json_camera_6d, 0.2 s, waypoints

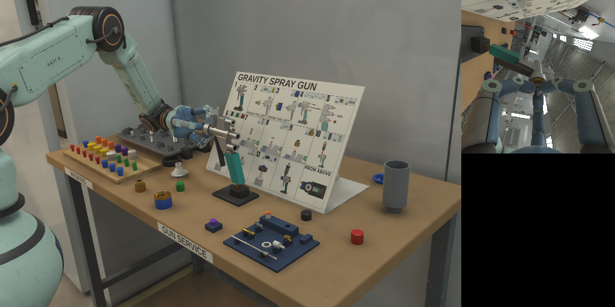R -62 -66 1101, 65 18 -74, -23 -88 -42, 10, tips 0 -13 131, 11 6 132, -11 7 132. Base. Camera 1268, -7 -93 -35
{"arm": {"position": [-0.062, -0.066, 1.101], "rotation": [0.728, -0.436, 0.530, -0.225, -0.881, -0.416], "gripper": 0.010, "thumb": [0.000, -0.013, 0.131], "index": [0.011, 0.006, 0.132], "middle": [-0.011, 0.007, 0.132]}, "base": [0.000, 0.000, 0.000]}

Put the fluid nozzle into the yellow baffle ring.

{"arm": {"position": [-0.060, -0.065, 1.100], "rotation": [0.753, -0.153, 0.640, 0.011, -0.969, -0.245], "gripper": 0.020, "thumb": [0.000, -0.019, 0.131], "index": [0.015, 0.009, 0.132], "middle": [-0.016, 0.010, 0.132]}, "base": [0.000, 0.000, -0.001]}
